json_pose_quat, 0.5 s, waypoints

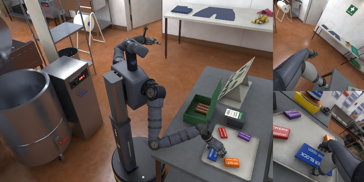R 258 -616 842, 7 0 -100, 39 -92 3, 76, tips 15 2 124, 21 92 125, 4 92 125, -13 93 122, -27 94 107. L 492 265 1242, 78 -42 -46, -37 -91 19, 96, tips 15 12 123, 21 -106 124, 4 -106 125, -13 -107 122, -28 -104 102. Base. Camera -591 -1058 2104, 41 66 -63, 81 -58 -8
{"right": {"position": [0.258, -0.616, 0.842], "rotation": [0.010, 0.979, 0.200, 0.036], "gripper": 0.076, "thumb": [0.015, 0.002, 0.124], "index": [0.021, 0.092, 0.125], "middle": [0.004, 0.092, 0.125], "ring": [-0.013, 0.093, 0.122], "little": [-0.027, 0.094, 0.107]}, "left": {"position": [0.492, 0.265, 1.242], "rotation": [0.179, 0.847, -0.115, 0.488], "gripper": 0.096, "thumb": [0.015, 0.012, 0.123], "index": [0.021, -0.106, 0.124], "middle": [0.004, -0.106, 0.125], "ring": [-0.013, -0.107, 0.122], "little": [-0.028, -0.104, 0.102]}, "base": [0.000, 0.000, 0.000]}

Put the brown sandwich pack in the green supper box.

{"right": {"gripper": 0.059, "thumb": [0.015, 0.005, 0.125], "index": [0.021, 0.085, 0.126], "middle": [0.004, 0.087, 0.125], "ring": [-0.013, 0.081, 0.122], "little": [-0.027, 0.084, 0.109]}}
